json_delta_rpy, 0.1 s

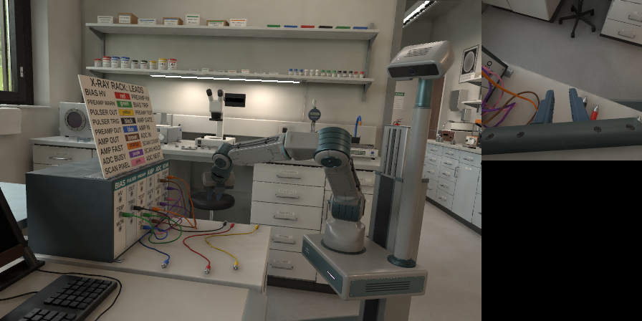R 541 -133 112, 6 -62 -79, -100 -9 0, 23. Base. Camera 711 1079 439, -21 -97 -15, -98 21 6

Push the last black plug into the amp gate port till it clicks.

{"arm": {"position": {"x": -10.8, "y": 2.5, "z": -13.5}, "rotation": {"roll": -0.2, "pitch": 0.1, "yaw": -6.3}}}
